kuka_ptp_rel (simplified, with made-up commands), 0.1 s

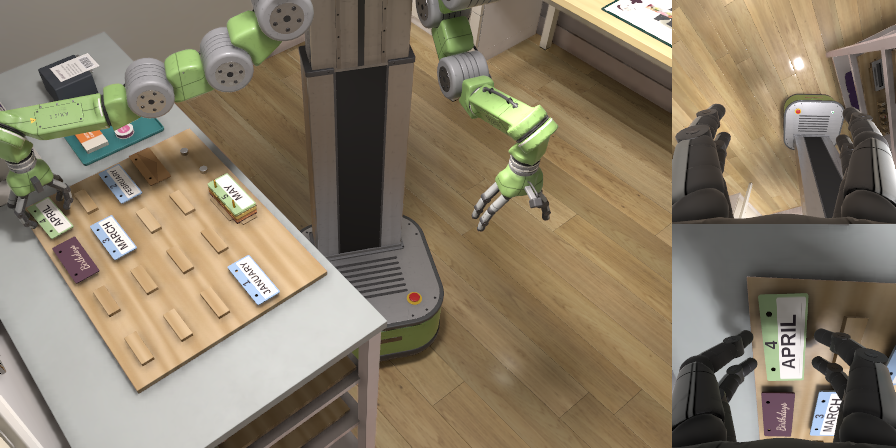R joints 87 48 17 24 145 108 -62, 114 -796 52, 0 0 -100, -50 86 0, 68, tips 18 -42 147, 18 42 146, -18 42 146, -18 -42 147. L joints 7 -43 82 73 60 -148 143, 394 234 99, 0 0 -100, 0 -100 0, 126, tips 18 74 147, 18 -74 147, -18 -74 147, -18 74 147. Torso joints 709. Base. Camera 1338 -324 1285, -64 11 -76, 20 98 -2

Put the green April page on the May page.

R: PTP_REL {A1 -0.02, A2 -0.18, A3 -0.16, A4 0.13, A5 0.15, A6 -0.29, A7 0.17}
R: GRIP(67.5)
